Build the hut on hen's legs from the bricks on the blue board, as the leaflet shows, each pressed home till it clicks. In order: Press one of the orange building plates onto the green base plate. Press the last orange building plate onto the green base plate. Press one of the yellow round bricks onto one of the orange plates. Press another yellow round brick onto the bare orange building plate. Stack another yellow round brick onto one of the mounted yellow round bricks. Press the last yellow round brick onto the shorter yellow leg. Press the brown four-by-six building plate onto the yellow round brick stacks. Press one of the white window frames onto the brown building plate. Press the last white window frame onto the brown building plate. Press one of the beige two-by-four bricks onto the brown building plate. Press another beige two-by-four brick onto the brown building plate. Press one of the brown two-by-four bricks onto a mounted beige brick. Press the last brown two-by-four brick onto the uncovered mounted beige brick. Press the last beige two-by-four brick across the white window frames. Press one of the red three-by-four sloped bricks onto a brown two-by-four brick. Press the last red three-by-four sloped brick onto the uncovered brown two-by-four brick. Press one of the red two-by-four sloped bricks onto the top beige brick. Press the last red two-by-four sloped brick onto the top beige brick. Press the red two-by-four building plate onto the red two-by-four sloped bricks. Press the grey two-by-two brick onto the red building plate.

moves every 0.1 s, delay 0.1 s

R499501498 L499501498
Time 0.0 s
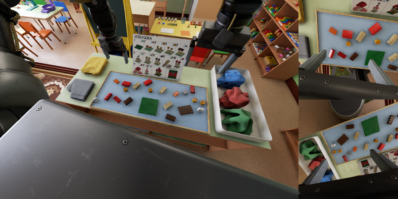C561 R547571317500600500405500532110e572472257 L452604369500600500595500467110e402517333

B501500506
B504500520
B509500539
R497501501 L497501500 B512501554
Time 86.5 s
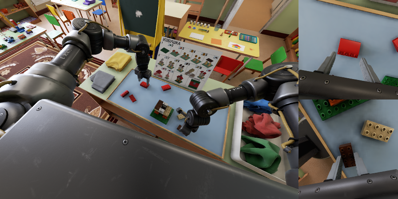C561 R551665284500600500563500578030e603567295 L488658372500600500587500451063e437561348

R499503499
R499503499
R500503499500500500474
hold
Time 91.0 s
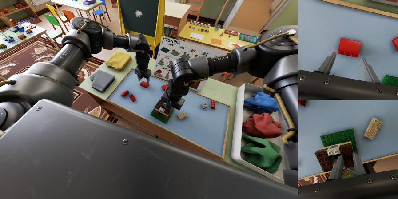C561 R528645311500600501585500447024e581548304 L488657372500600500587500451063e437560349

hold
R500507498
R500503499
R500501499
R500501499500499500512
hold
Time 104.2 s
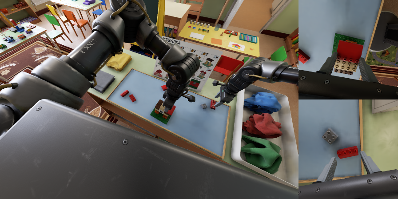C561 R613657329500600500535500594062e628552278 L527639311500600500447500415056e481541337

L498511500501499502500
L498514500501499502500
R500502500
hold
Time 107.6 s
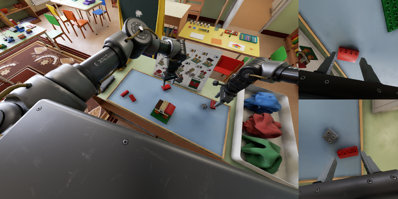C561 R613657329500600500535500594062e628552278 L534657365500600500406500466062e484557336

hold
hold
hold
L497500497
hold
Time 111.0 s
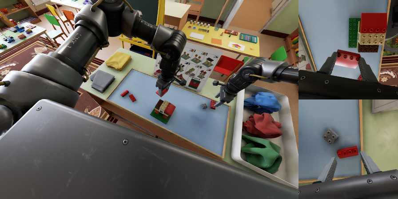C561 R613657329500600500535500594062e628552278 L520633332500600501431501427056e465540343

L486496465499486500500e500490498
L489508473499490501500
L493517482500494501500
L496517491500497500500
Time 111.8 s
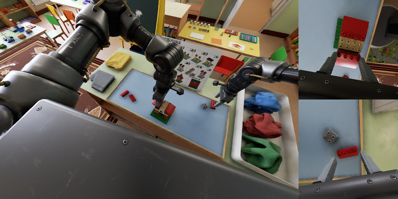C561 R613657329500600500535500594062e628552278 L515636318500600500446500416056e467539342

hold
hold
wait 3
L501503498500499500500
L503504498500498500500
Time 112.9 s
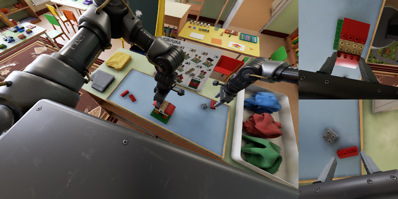C561 R613657329500600500535500594062e628552278 L516638318500600500448500415056e468541342

L499503498500499500500
L499501498500498500500
L498501499500500500500
L498501500500503500500
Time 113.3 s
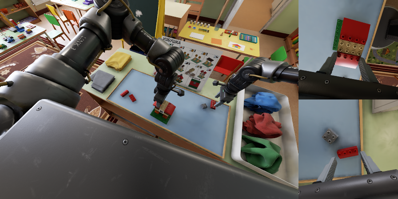C561 R613657329500600500535500594062e628552278 L516639318500600500448500414056e468542342

L499501501500502500500
L501501500501499500500
L500505499500498499500
L499508498499499498500
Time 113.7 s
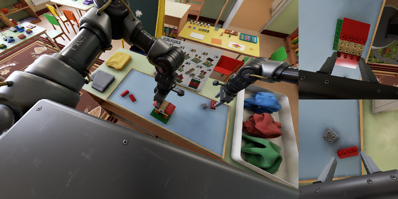C561 R613657329500600500535500594062e628552278 L516639318500600500447500415056e468542342

L498511499499499497500
L497514499499499498500
hold
hold
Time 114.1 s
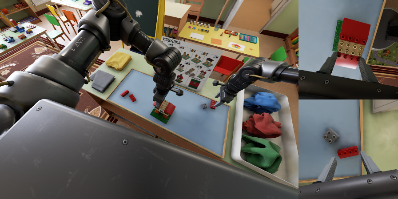C561 R613657329500600500535500594062e628552279 L516640319503600499447500415056e466543344

R499511500 L499506499
R499520499 L499502499
R499519499 L499501499
R499511499 L499501499500500500512
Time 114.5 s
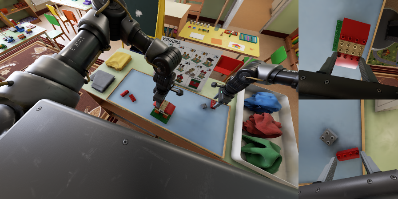C561 R613662329500600500535501594062e628554279 L516640318503600499448500415056e466543343

L499500499
R499502498500500499495
R499502499 L499499499501500501500
R499503499500500500500 L499496499502500502500
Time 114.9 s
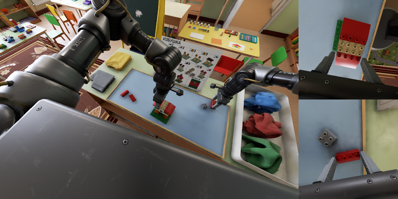C561 R613664329500600500535500594060e627556280 L516640318502600499447500415068e466543343

R499503498 L499491499501500502500
R500503498501500500460 L496488500
R500503498500500500460 L487491505500501500500
R500503498500500500490 L476497512500502500494e475494506
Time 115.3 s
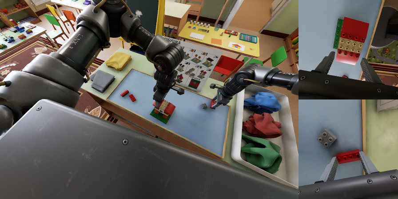C561 R613664329500600501535500594056e627557280 L515636319500600500447500415068e467540343

R499502498500500499490 L463503519500503500500
R499499498500500499490 L455508523500504500500
R498492498 L450512524500505500500
R495484498 L449515525500505500500
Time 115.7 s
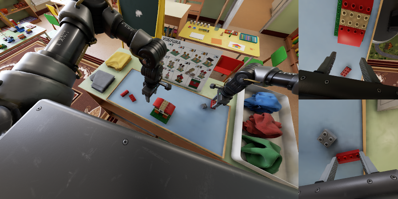C561 R613663329500600500535500594056e627556279 L499637327500600500443500418062e452538346

R484476496500501500500 L450516524500505500500
R471472494500502500500 L451516524500505500500e451510499
R457472491499503500500 L450517524500505500500
R446473489499504500500 L450518525501504500500
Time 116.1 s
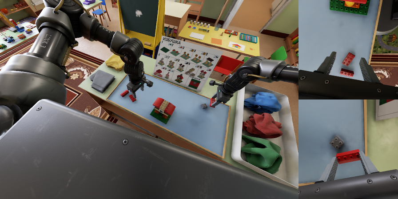C561 R607655328500600501536499593056e628551279 L481643337500600499438500422062e429543347

R441476489500504500500 L450519524501504500500
R440477489500504500500 L452519524500505500500
R440480488499504500500 L460519520500504500500
R441480488499504501500 L469519515501503501500e481517494
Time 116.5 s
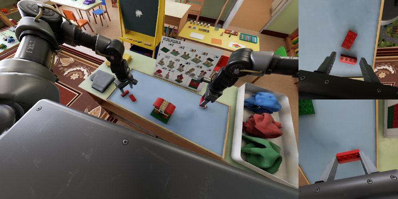C561 R580643323501600501542499591056e621545284 L458652349500600499432500427062e408548343

R440481489500504501500 L482515508e490516498
R440482489500504500500 L492508503
R441484489500504500500 L498503500
R442486488500504500500e457492519 L499502499500500500500
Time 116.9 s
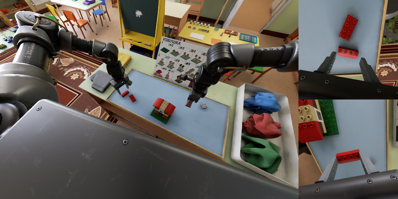C561 R556636319501600500548499588056e607541293 L452657352500600500431500428062e401554340

R440487488500504500500e451483517
R443490489500504500500e450484514
R452496491500503500500e460494511
R462502492500502501500
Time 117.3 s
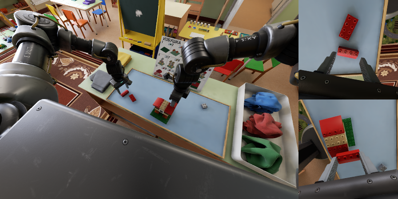C561 R532630315501600500553499585056e587534300 L452657352500600500431500428062e401553340

R479506495
R492506498500501500500
R498504498 L501500498
hold
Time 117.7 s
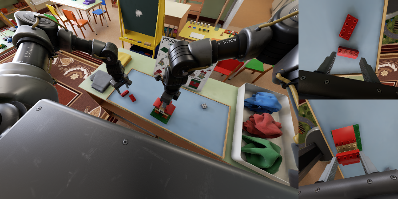C561 R523632313500600500554500584056e577535303 L452657352500600500431500428062e400553340

hold
R500501499
R500502499
R500505499500499500500
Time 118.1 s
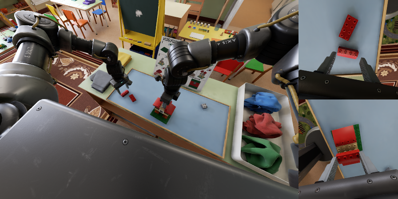C561 R524632313500600500554500584056e577536303 L452657352500600500431500428062e401553340

R499508498
R499508498
R499506499
R500503500500498500500
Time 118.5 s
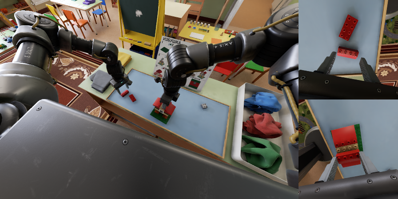C561 R523634313500600500553500585056e576538303 L452657352500600500431500428062e401553340

R500502501
R501501500500500501500
R501501498501503500500
R499501497501502500500
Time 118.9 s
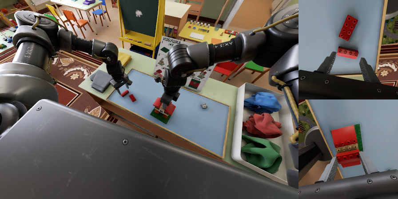C561 R524634314500600500553501585056e577538303 L452657352500600500431500428062e401553341

R497502497500500500500
R498505498500499501500
R499509498501499502500
R500512498501499503500
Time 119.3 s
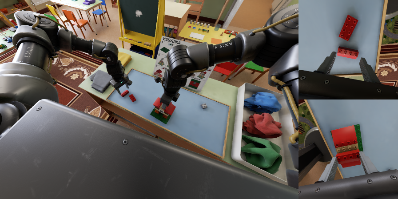C561 R524635314500600501554499584056e577538304 L452657352500600500431500428062e401553341

R501514498
R501513498
R500512498
hold
hold
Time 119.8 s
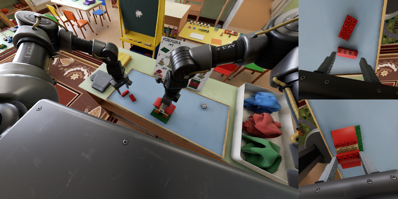C561 R524635314497600502553500585056e579539304 L452657352500600500431500428062e401554341

R500507499 L500512501
R500503499 L500521502
R500502499 L500520502
R500502499500500500512 L500511500
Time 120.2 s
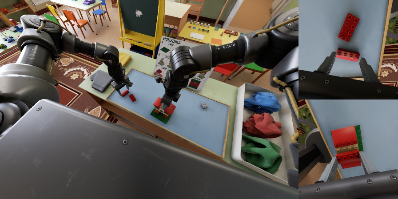C561 R524635314498600501553500585056e579539303 L452662352500600500431500428062e402556341

R499501499 L500504499
R499500499 L500502498500500500495
R499499498500500499500 L500503499
R500496499499500497500 L499504499
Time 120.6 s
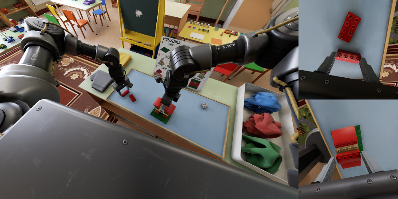C561 R524635314498600501553500585068e579539303 L452664353500600500431500428062e402558341

R501491499499499498500 L499503499
R503488499499498499500 L499504499500500500490
R514492501500496500500 L499503499500500500460
R526498503500492500462 L499503499500500500490
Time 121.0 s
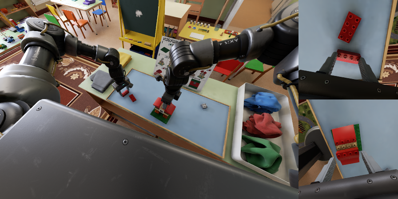C561 R525631314500600500552500586068e578536303 L452664353500600500431500428057e402558341

R540506506500488500500 L499502499500500500490
R550511508500485500500 L499500499500500500490
R554516508500484500500 L500495498
R555518507500483500500e540508485 L503488497
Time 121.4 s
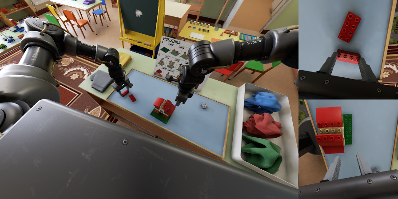C561 R543634317500600500535500594034e592535299 L452664352500600500431500428056e402558341

R555520507500483499500 L513482492500499500500
R555521507500483499500e518507491 L524478485500498500500e524487509
R555523507500483500500e530514485 L537475479500497501500
R556522509501483501500 L546474474500496501500
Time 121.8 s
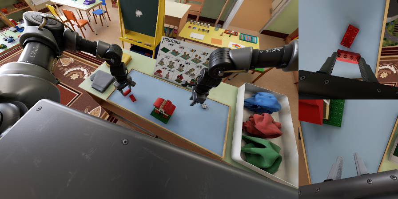C561 R566643320501600499511501599030e607538293 L459656349500600500432500427056e405555342

R557523507500483500500 L551474471500496500500
R554522507500483499500 L552472471500496500500
R543521505501486500500e516521490 L550474472500496500500e557483506
R533519504501489500500e513523492 L550474472500496500500e557481503
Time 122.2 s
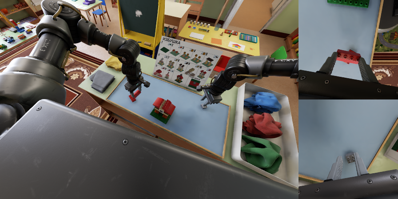C561 R589652324500600499487501599030e619543286 L480644337500600500436500423056e423548347

R519515502 L550475471499496500500e555484499
R508509501500497500500 L551476471499495500500e553486496
L551480471500495499500e556485491
L548484473500496499500e555480486
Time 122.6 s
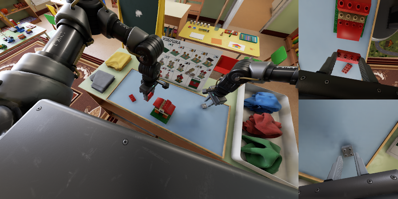C561 R596657325499600500479500598030e623549282 L502633326500600500442500419056e447540347

L540492476500497500500e545487487
L530498482500498500500e532498490
L518504489
L506506496500499499500
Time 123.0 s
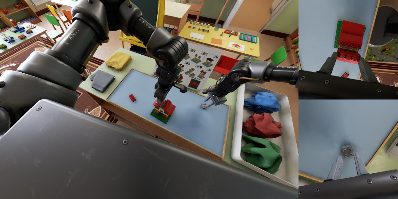C561 R596657326499600500479500598030e623549283 L517630317499600500445500417056e467534341

R498500499 L500505499
hold
hold
hold
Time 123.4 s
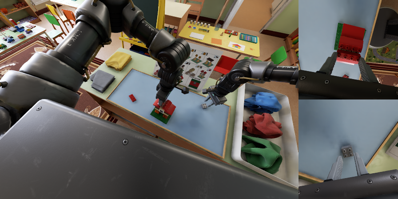C561 R596657325500600500479500598030e624549282 L519632317500600500446500416056e470535341

L500502497
L501504497
L501505498500501500500
L500505498
